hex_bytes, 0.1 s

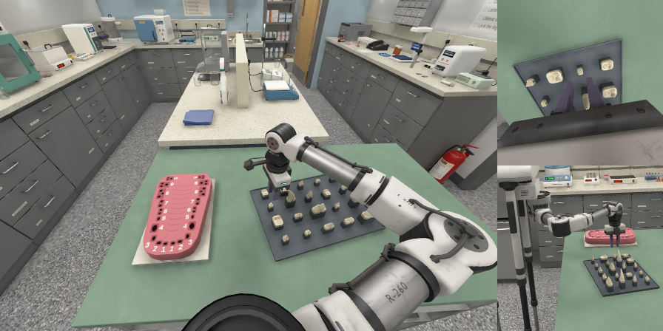R 84 501 415, 0 100 0, -28 0 96, 25. Base. Head -3 42. Camera 608, 0 67 74, 100 0 0

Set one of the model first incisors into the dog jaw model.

8017FF8B07F37FC7FFC65800800800800800
